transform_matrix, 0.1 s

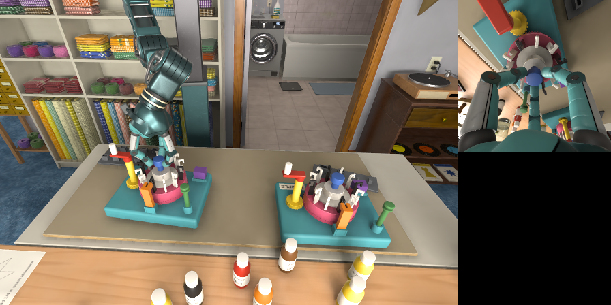R -33 555 154, 0 0 -100, -93 -35 0, 30, tips 0 -24 152, 20 12 152, -20 11 152. Base. Camera -168 1089 559, -8 -80 -59, -100 10 0
matrix: 0.355 -0.935 0.003 -0.033 -0.935 -0.355 -0.001 0.555 0.002 -0.002 -1.000 0.154; gripper: 0.030; thumb: 0.000 -0.024 0.152; index: 0.020 0.012 0.152; middle: -0.020 0.011 0.152
base: 0.000 0.000 0.000

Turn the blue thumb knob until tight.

matrix: 0.679 -0.734 0.003 -0.032 -0.734 -0.679 0.000 0.555 0.002 -0.002 -1.000 0.154; gripper: 0.032; thumb: 0.000 -0.025 0.152; index: 0.022 0.012 0.152; middle: -0.021 0.012 0.152
